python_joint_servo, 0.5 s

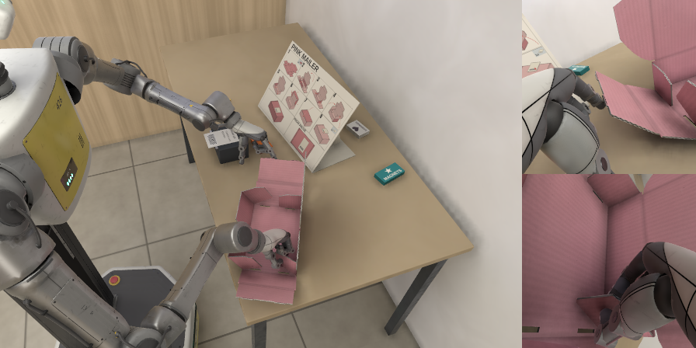R joints 28 25 -61 97 -1 -58 15, 612 -59 835, 37 -30 -88, 63 78 0, 0, tips 18 42 121, 20 56 122, 7 50 65, -11 47 60. L joints 0 51 -27 112 38 -31 34, 552 305 875, 15 -40 -90, -96 14 -23, 74, tips 9 10 133, 16 -112 134, 7 -47 80, -11 -43 72. Torso joints 839. Base. Camera 519 -635 1884, 3 66 -75, 100 -4 0
right.servo_j([0.485, 0.438, -1.057, 1.694, -0.013, -1.016, 0.265])
right.gripper.move(0.000)
right.move_thumb(0.018, 0.042, 0.121)
right.move_index(0.020, 0.056, 0.122)
right.move_middle(0.007, 0.050, 0.065)
right.move_ring(-0.011, 0.047, 0.060)
left.servo_j([0.006, 0.884, -0.470, 1.951, 0.662, -0.545, 0.594])
left.gripper.move(0.074)
left.move_thumb(0.009, 0.010, 0.133)
left.move_index(0.016, -0.112, 0.134)
left.move_middle(0.007, -0.047, 0.080)
left.move_ring(-0.011, -0.043, 0.072)
torso.move(0.839)
base.move(0.000, 0.000, 0.000)

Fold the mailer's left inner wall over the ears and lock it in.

right.servo_j([0.482, 0.435, -1.061, 1.663, -0.010, -0.987, 0.264])
right.move_thumb(0.022, 0.070, 0.107)
right.move_index(0.026, 0.032, 0.104)
right.move_middle(0.007, 0.049, 0.068)
left.servo_j([-0.130, 0.594, -0.396, 2.054, 0.235, -0.575, 0.612])
left.move_thumb(0.009, 0.010, 0.134)
left.move_index(0.016, -0.111, 0.135)
torso.move(0.838)
